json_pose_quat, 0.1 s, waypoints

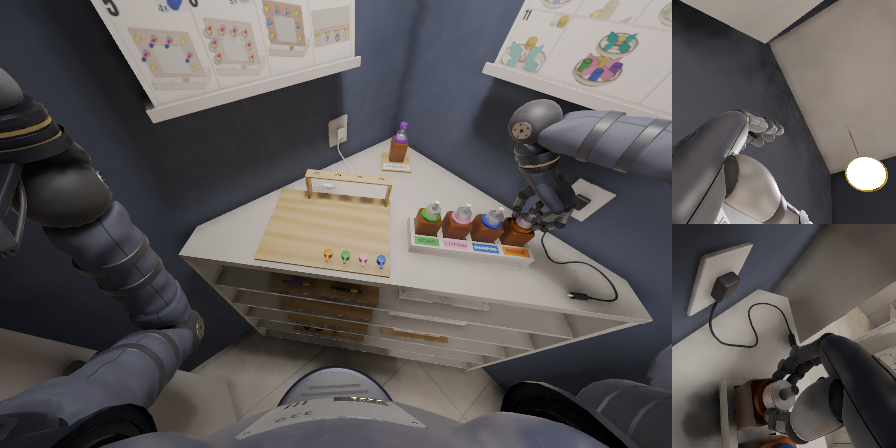R 445 -459 989, 0 1 -100, -72 -69 -1, 28, tips 15 25 125, 24 68 126, 6 69 126, -10 41 58, -22 39 53. L 344 218 1435, 33 -63 70, 20 -68 -71, 96, tips 15 12 123, 21 -106 124, 4 -106 125, -13 -107 122, -28 -104 102. Camera 126 -4 1394, 62 -3 -78, -4 -100 0
{"right": {"position": [0.445, -0.459, 0.989], "rotation": [0.003, -0.920, 0.392, 0.000], "gripper": 0.028, "thumb": [0.015, 0.025, 0.125], "index": [0.024, 0.068, 0.126], "middle": [0.006, 0.069, 0.126], "ring": [-0.010, 0.041, 0.058], "little": [-0.022, 0.039, 0.053]}, "left": {"position": [0.344, 0.218, 1.435], "rotation": [0.159, -0.114, 0.369, -0.909], "gripper": 0.096, "thumb": [0.015, 0.012, 0.123], "index": [0.021, -0.106, 0.124], "middle": [0.004, -0.106, 0.125], "ring": [-0.013, -0.107, 0.122], "little": [-0.028, -0.104, 0.102]}}

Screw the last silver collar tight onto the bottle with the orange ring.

{"right": {"position": [0.445, -0.459, 0.988], "rotation": [0.004, -0.999, -0.034, -0.002], "gripper": 0.038, "thumb": [0.015, 0.021, 0.125], "index": [0.024, 0.074, 0.126], "middle": [0.006, 0.073, 0.126], "ring": [-0.010, 0.039, 0.062], "little": [-0.021, 0.039, 0.056]}, "left": {"position": [0.343, 0.220, 1.435]}}
